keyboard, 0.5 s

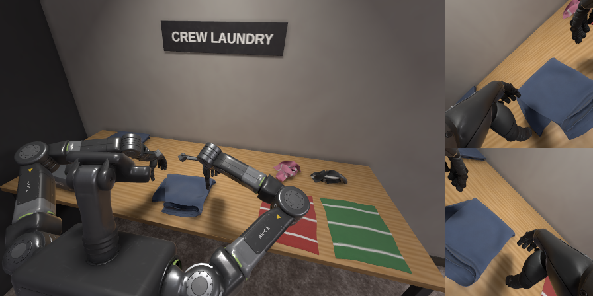R -48 570 704, -1 100 0, 6 0 100, 70, tips 15 5 125, 21 89 125, 4 89 125, -13 90 122, -28 90 109. L -282 570 752, 0 100 0, -33 0 -94, 69, tips 15 -5 124, 21 -89 125, 4 -89 125, -13 -90 122, -27 -87 110. Base. Camera 733, 1 50 87, 100 -2 0

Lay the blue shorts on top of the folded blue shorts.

R> a2 f12 w24 k1 x4 thumb 0 1 0 index 0 -1 0 middle 0 -1 0 ring 0 -1 0 L> d4 f12 w23 k1 x1 index -1 0 0
